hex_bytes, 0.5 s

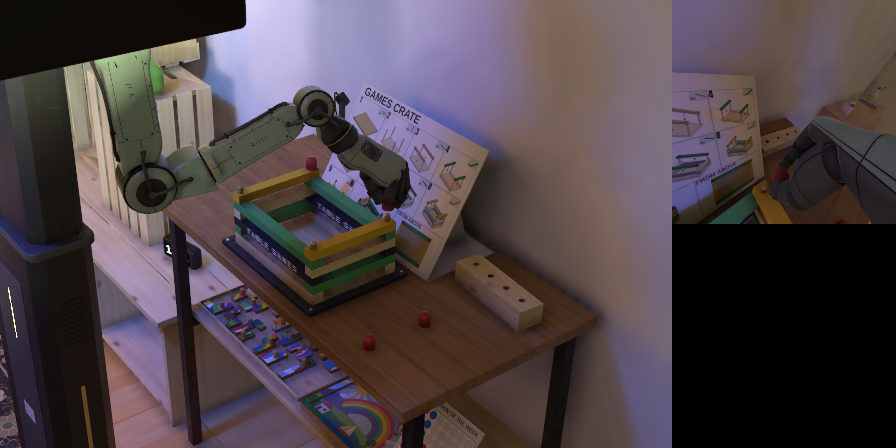R 106 1093 1887, 11 96 24, 91 -1 -41, 8, tips 21 38 149, 21 76 150, 8 54 76, -14 51 68. Base. Camera 1289, 0 52 85, 100 0 0

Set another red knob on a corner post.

8727C98BD800800800FFF800800800800800800800800800800800800800800800
